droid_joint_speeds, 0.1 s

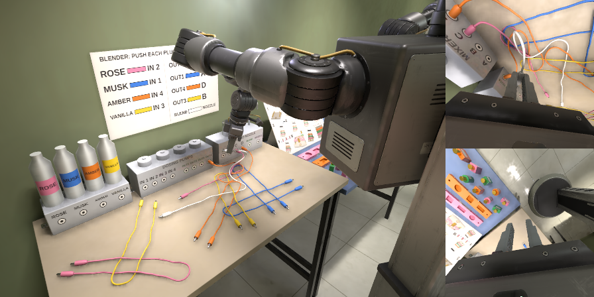R joints 115 25 -107 138 -70 11 -70, 374 -169 248, 0 0 -100, -100 -2 0, 26. L joints 100 35 -121 111 -74 -12 62, 504 325 123, 13 23 -96, -97 23 -8, 12. Torso joints 798. Camera -393 519 590, 88 -16 -45, -19 -98 -2

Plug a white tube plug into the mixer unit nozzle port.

[0.00, -0.01, 0.00, 0.00, 0.00, 0.00, 0.01, 0.76, -0.10, -0.46, 0.16, -0.55, 0.20, 0.08, -0.87, 1.00, 0.000]
